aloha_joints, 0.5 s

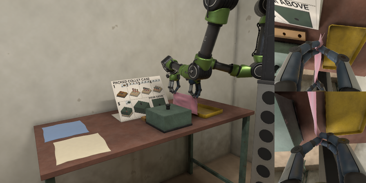R joints -39 -3 109 29 -81 132, 360 70 156, 0 -3 -100, -1 -100 3, 0, tips 0 -5 142, 12 6 145, -12 7 145. L joints -10 16 86 38 -93 105, 556 69 156, 0 3 -100, -1 -100 -3, 0, tips 0 3 141, 12 -9 144, -12 -7 144. Torso joints 804. Base. Camera -539 1105 474, 82 -53 -20, -55 -84 -4
[-0.183, 0.277, 1.509, 0.658, -1.631, 1.837, 0.00, 0.000, 0.003, 0.141, 0.012, -0.009, 0.144, -0.012, -0.007, 0.144, -0.686, -0.045, 1.907, 0.501, -1.417, 2.303, 0.00, 0.000, -0.005, 0.142, 0.012, 0.006, 0.145, -0.012, 0.007, 0.145, 0.804, 0.000, 0.000, 0.000]

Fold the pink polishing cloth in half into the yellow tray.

[-0.214, 0.285, 1.516, 0.652, -1.625, 1.871, 0.00, 0.000, -0.013, 0.132, 0.012, 0.003, 0.138, -0.012, 0.009, 0.137, -0.656, -0.065, 1.944, 0.513, -1.448, 2.286, 0.00, 0.000, 0.013, 0.131, 0.012, -0.009, 0.137, -0.012, -0.009, 0.137, 0.804, 0.000, 0.000, 0.000]
